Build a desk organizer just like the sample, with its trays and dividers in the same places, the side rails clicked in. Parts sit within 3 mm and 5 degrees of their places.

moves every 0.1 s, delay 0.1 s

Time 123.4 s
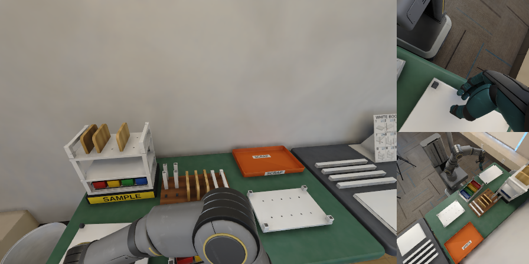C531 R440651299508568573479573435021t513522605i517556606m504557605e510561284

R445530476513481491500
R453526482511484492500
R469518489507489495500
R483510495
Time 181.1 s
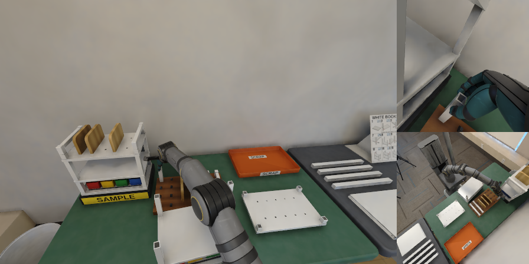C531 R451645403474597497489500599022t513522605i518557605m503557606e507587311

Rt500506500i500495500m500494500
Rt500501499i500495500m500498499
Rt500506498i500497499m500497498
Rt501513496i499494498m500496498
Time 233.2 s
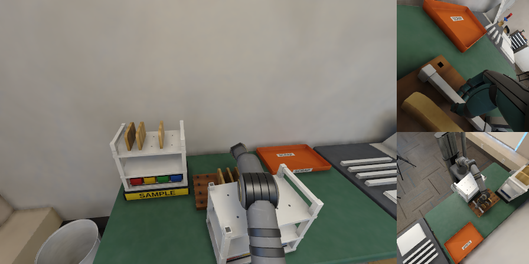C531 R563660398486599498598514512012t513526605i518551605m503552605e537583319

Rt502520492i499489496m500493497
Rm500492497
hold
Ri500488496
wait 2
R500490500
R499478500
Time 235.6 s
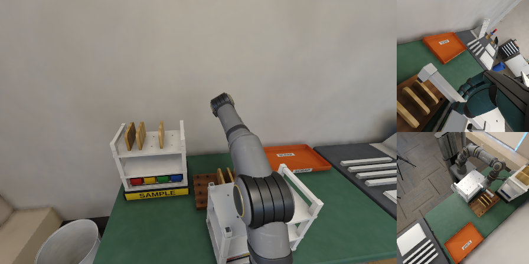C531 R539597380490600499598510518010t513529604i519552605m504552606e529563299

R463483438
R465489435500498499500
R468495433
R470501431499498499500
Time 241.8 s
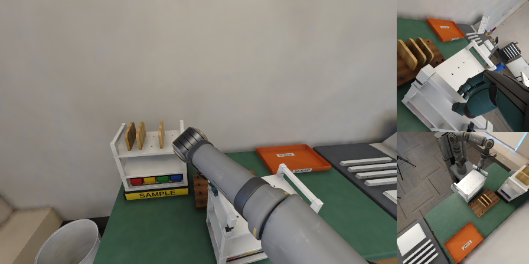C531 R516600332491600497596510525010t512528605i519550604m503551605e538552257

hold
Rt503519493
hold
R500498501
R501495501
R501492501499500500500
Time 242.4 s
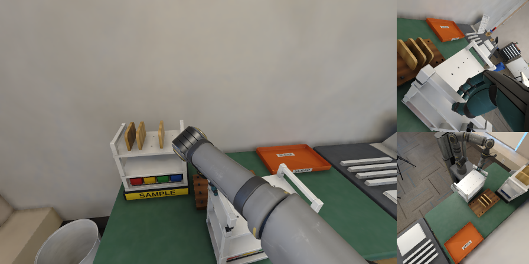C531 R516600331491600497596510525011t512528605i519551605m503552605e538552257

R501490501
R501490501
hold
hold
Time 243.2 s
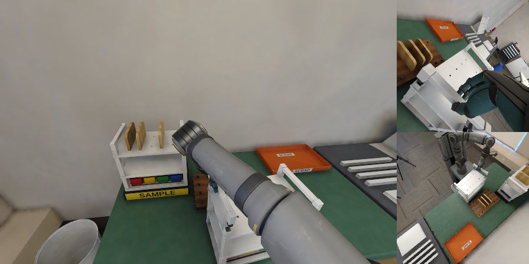C531 R516597331491600496596510525010t513528605i519551605m503552605e538552258

hold
R500501500500502499500
R501502501499503499500
R501504501499504498500
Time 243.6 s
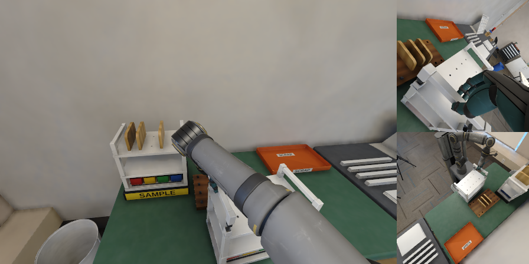C531 R516597331491600496597509524010t513528604i519551605m503552605e538552258

R501505501499504498500
R500506500499504498500t503519493i498489496
R500507500
R500507500
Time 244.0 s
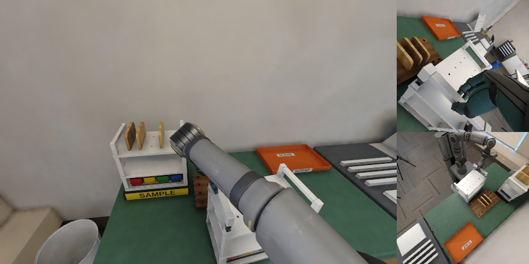C531 R516598331493600496598508520010t513528604i518551605m503551605e537552259

R501508500
R501508501
R501508501
R501510501
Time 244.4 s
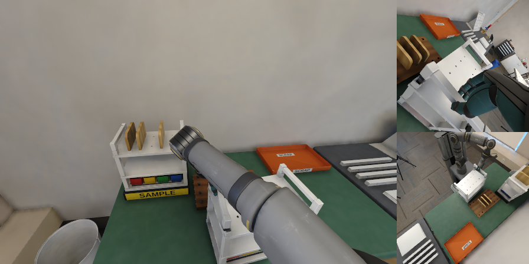C531 R516600331494600496598507519010t514528604i518551605m503551605e537552260

R501499501
hold
Rt501520492m500494498
R500500501
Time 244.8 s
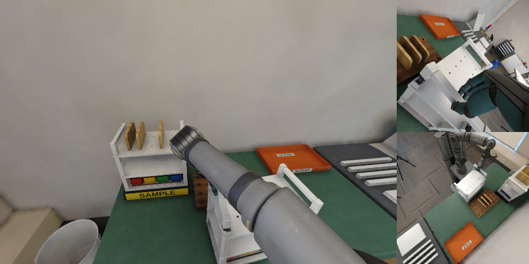C531 R516600331493600496598507519010t514528604i518551605m503551605e537552260

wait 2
R501497501
R501494501
R501491501499501500500
R501490501
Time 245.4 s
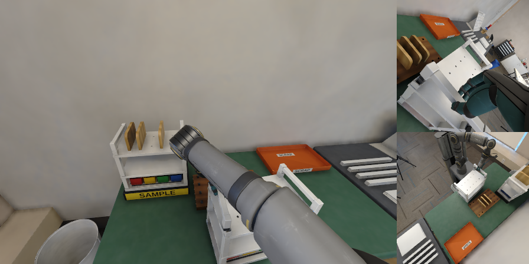C531 R516600331494600495598507520010t514528604i517552605m503551605e537552260

R501492500
hold
hold
hold
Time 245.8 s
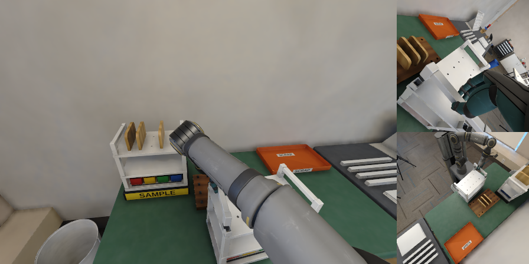C531 R516597331493600495598507519010t514528604i517552605m503551605e536552260

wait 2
R500500501501499500500
R500501501501497500500
R500502501501496499500
R500502501501495499500
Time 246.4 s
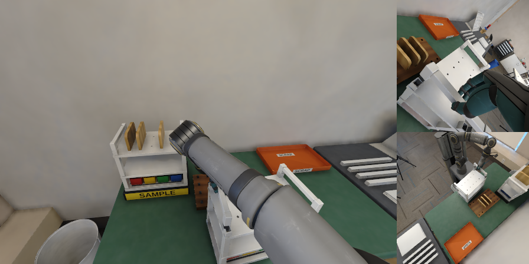C531 R516597331494600495598507519010t514528604i517552605m503551605e537552260

R500502501501495499500
R500502501501495499500
R500503501501495499500
R500504501501495499500t501519493m501492497
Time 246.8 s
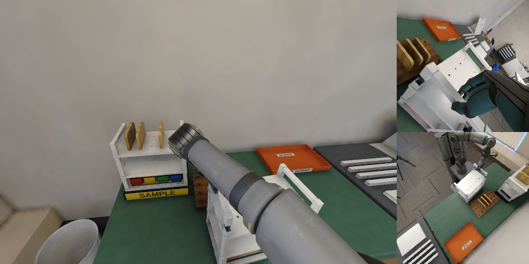C531 R516598331495600496597506524010t514528604i517552605m503551605e537552259

R500506501
R501507501
R501508501
R501508501
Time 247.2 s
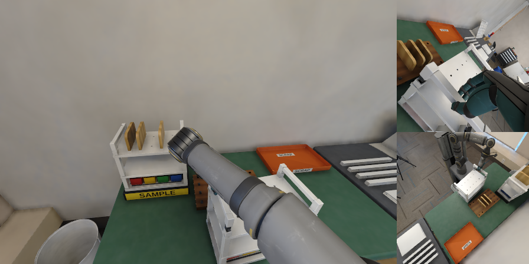C531 R516599331496600497596505528010t514528604i517552605m503551605e537552258

R501508500
R501508500
R500508501
R500508501
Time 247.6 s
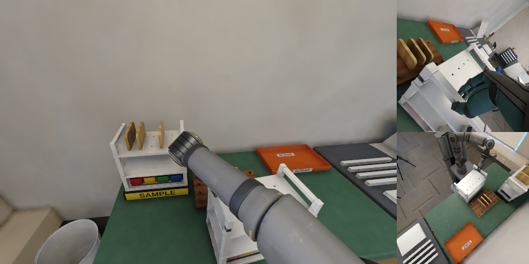C531 R516602331496600497596505528010t514528604i517552605m503551605e537552258

R500508501
R501508501
R501506501
hold
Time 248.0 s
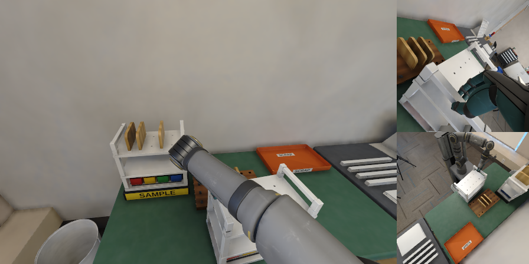C531 R516604331496600497596505528010t514528604i517552605m503551605e537552258

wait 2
R501503501t503526489i499484494m500490495
R501505501t503529486i499482492m501489494
R500508501t504530486m501489494
R500510501
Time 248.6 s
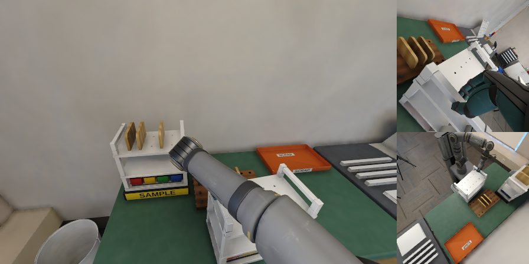C531 R516605331496600497596505529009t513528604i516551604m504550605e537552258

R500512500
R501513500
R501513501t503531485m500491497
R500500502500500500500
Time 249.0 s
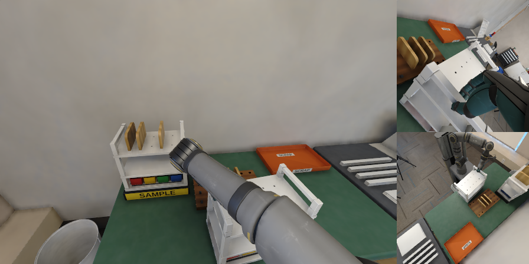C531 R516606332496600497596505529009t513528605i515550604m504550604e537552258

R500499501499500500500
R500500501
hold
hold
hold
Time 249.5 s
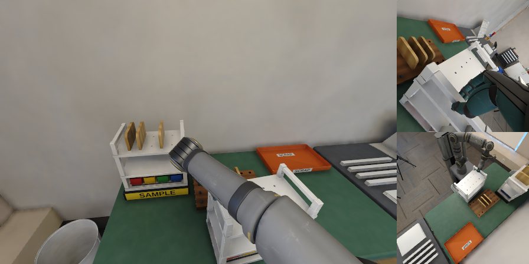C531 R516605331496600497596505529009t513528605i515550604m503550605e537552258

R501500501
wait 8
Rt502520492i501489496m500494497
Rt500503499i500498499m500499499
Rt500499500i500501500m500501500
Rt500499500i500501500m500502500
Rt500499500i500502500m500502500
Rt500498500i500503500m500503500
Rt500493499i500508500m500506500
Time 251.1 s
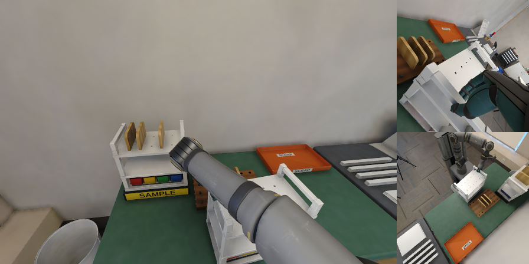C531 R516605331496600497596505529014t513525605i515552604m503552605e537552258

Ri501507501
Rt500496500i502504501
Rt500499500i502500500
Rt500501500i502498500
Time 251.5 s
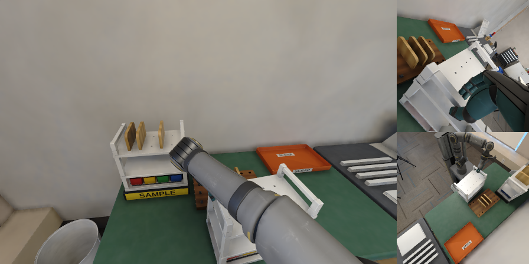C531 R516605331496600497596505529027t513519604i516560605m503558605e537552258

Ri501499500
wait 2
R501489501
R503480504t500502500i500499500m500499500
R511473514500501499500t500505499i500498500
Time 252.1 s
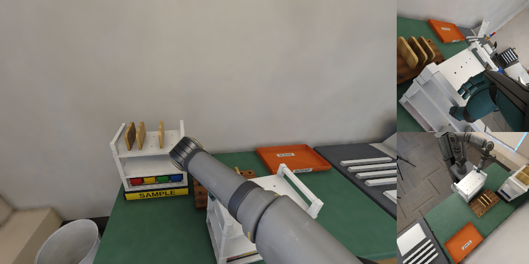C531 R516604331496600497596505529025t513520604i517558605m503558605e537552258

R519473526500502499500t500501500i500499500
R527484543500503499500t500505499i500497499m500499500
R532498555500504499500t501511497i500492498m500496499
R534514563501504499500t500501500i500499500m501500500
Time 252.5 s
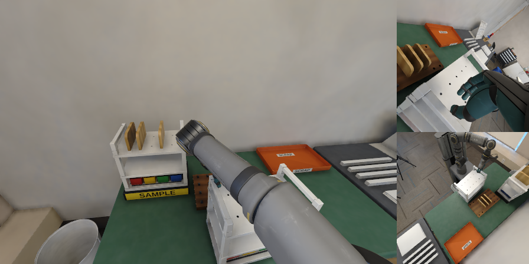C531 R521597339497600497596504527019t513524604i517556605m503557605e536552261

R534526566501504498500t500496501i500503501m500501500
R533535565501505498500m500502501
R531542563501505498500
R530547560502505499500
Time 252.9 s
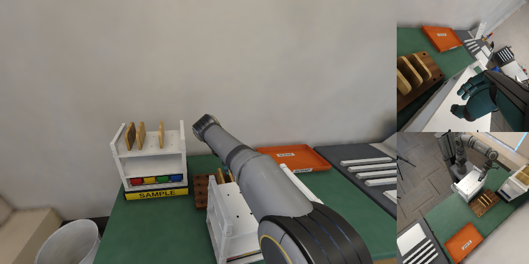C531 R531604358498600497597503522021t513523604i517557605m503557605e532553274

R530550558502504499500
R530552556502504499500
R530553555502504499500
R530554555502504499500
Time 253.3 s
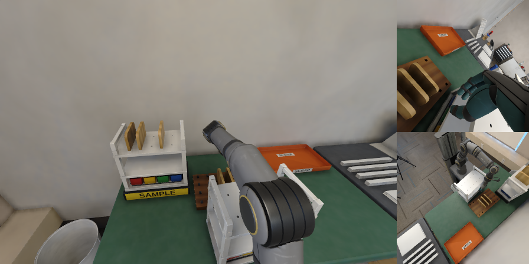C531 R539618375499600497598502518022t513522604i517557605m503557605e530558290

R530553554502504499500
R528548550502504499500
R524540544
R517527530
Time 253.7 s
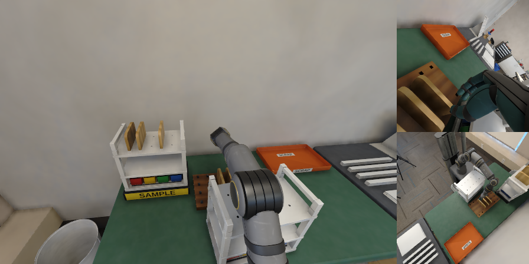C531 R548633390500600498599500514022t513522604i517557605m503557605e529569306

R510516517
hold
hold
hold
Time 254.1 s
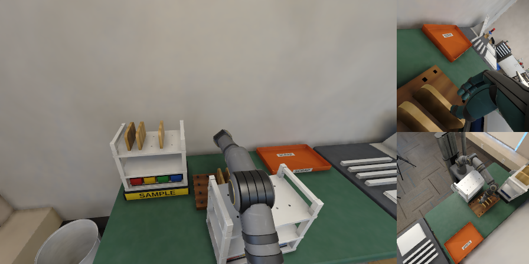C531 R551638396500600499599500513022t513522604i517557605m503557605e530576313

hold
R500509501
R500518501501501500500
R500527501
R500529501
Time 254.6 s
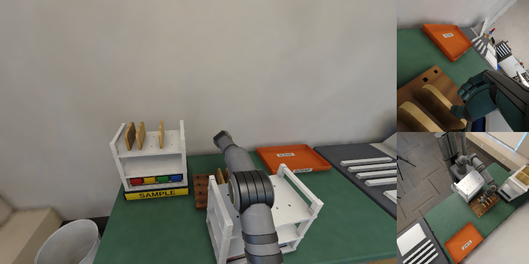C531 R551640396500600500599500513022t513522604i517557605m503557605e530576314

R500526501
R500521501
R500514500
hold
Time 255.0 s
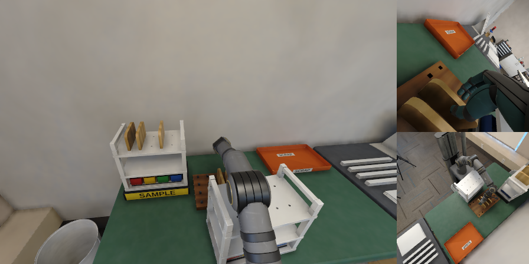C531 R551648396500600500599500512022t513522604i517557605m503557605e529579315

hold
Rt500502500i500498500m500497500
Rt500504500i500496500m500495500
Ri500496500m500495500
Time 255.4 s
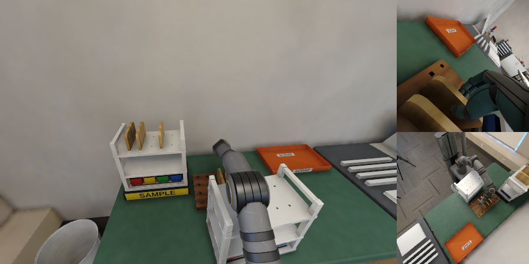C531 R551650396500600500599500512021t513523604i517557605m503557605e529579316

Rt500503500i500496500m500495500
Rt500503500i500496500m500495500
Rt500503500i500496500m500495500
Rt500503500i500495500m500495500
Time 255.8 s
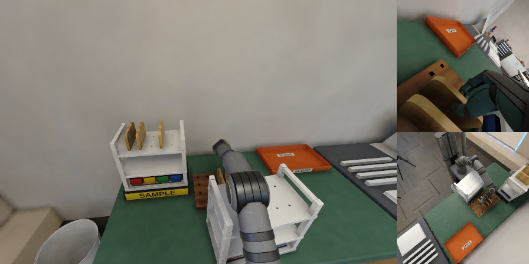C531 R551650396500600500599500512012t513527604i517552605m503550605e529579316

Rt500498500i500495500m500500499
Ri500495500
Rt500504499i500499499m500497499
Rt500511497i500498498m500496499
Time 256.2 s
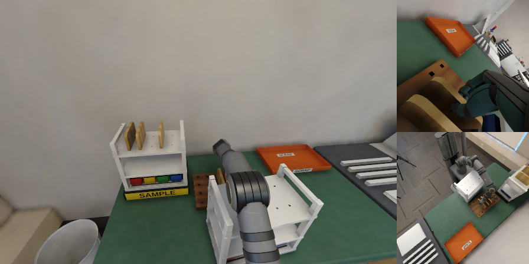C531 R551650396500600500599500512010t513525605i517547606m503549605e529579316

Rt501515496i500496498m500494499
Rt501512497i500494498
hold
Rm501494497
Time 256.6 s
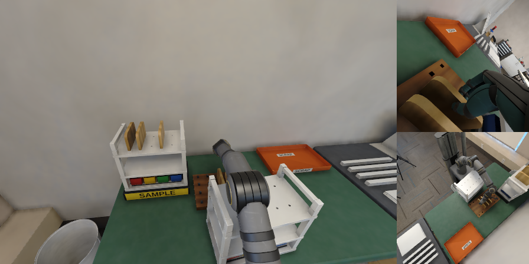C531 R551650396500600500599500512007t513528604i518548605m503548606e529579316

hold
hold
R501489500t501510497i499495498m500496498
R501477500500499500500t501509497i499496498
R501459499
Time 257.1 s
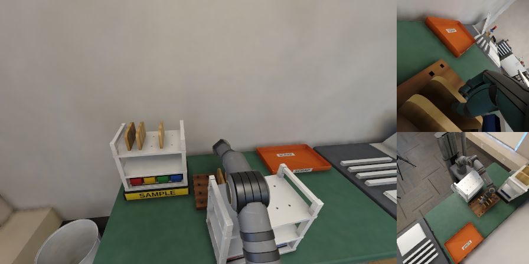C531 R551650396500600500599500512007t513527604i518548605m504548605e529579316

R501445497t500508498i500496499
R502434494499498500500t500507498
R502427491
R503424488499498500500
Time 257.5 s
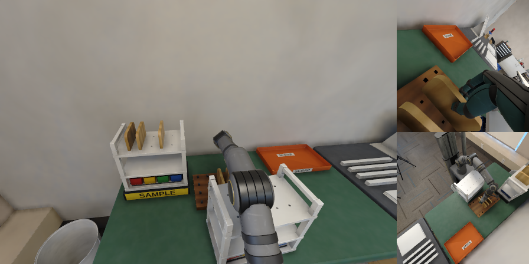C531 R551637396500600500599500513008t514527604i517548605m503548605e530575312

R504423485500498500500
R505424481500498500500
R506426476500498500500i500496498
R507431468500498500500t499507498
